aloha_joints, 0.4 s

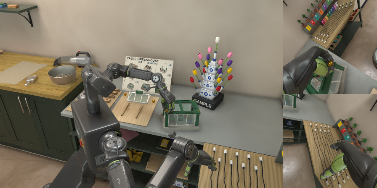R joints 90 105 -62 127 -88 78 -156, 332 -419 254, 0 0 -100, 100 0 0, 96, tips 15 -12 123, 21 106 124, 4 106 125, -13 107 122, -28 104 102. L joints 103 43 -102 90 119 -53 -33, 516 117 164, 0 -1 -100, -31 95 -1, 13, tips 17 -33 124, 24 -61 124, 4 -62 124, -11 -43 56, -22 -42 51. Torso joints 368. Base. Camera -181 -924 1065, 38 76 -53, 89 -45 -1
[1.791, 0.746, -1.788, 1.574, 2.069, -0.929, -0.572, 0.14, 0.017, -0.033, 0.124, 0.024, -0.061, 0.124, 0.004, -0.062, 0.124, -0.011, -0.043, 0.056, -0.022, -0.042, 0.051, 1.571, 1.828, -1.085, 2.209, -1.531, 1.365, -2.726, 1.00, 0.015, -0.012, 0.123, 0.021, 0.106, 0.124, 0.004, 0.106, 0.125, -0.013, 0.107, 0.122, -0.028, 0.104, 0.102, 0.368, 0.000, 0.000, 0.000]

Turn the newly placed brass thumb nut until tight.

[1.744, 0.719, -1.732, 1.495, 2.135, -1.022, -0.752, 0.00, 0.010, -0.062, 0.111, 0.021, -0.048, 0.119, 0.005, -0.047, 0.117, -0.011, -0.043, 0.056, -0.022, -0.042, 0.052, 1.571, 1.828, -1.085, 2.209, -1.531, 1.366, -2.727, 1.00, 0.015, -0.012, 0.123, 0.021, 0.106, 0.124, 0.004, 0.106, 0.125, -0.013, 0.107, 0.122, -0.028, 0.104, 0.102, 0.368, 0.000, 0.000, 0.000]
